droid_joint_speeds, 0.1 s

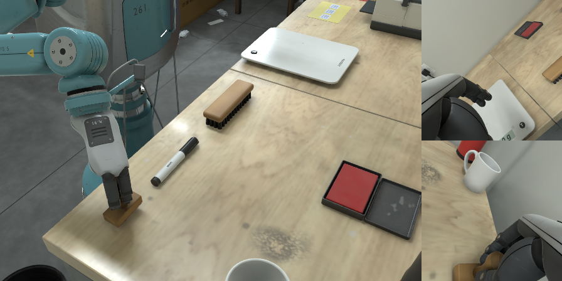R joints 64 83 -45 106 56 -79 62, 511 -521 61, 0 0 -100, 77 -64 0, 8, tips 15 32 125, 22 55 125, 4 55 125. L joints 136 22 -79 129 94 -100 107, 369 42 217, 0 0 -100, -100 0 0, 96, tips 15 12 123, 21 -106 124, 4 -106 125. Torso joints 212. Camera 859 -797 536, -41 63 -66, 85 53 -1

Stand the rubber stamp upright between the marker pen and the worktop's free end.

[-0.07, 0.00, -0.04, -0.02, -0.04, 0.09, 0.04, 1.00, 0.000, 0.000, 0.000, 0.000, 0.000, 0.000, 0.000, 0.000, 0.000, 0.00, 0.00, 0.00, 0.00, 0.00, 0.00, 0.00, 0.00, 0.000, 0.000, 0.000, 0.000, 0.000, 0.000, 0.000, 0.000, 0.000, 0.000]
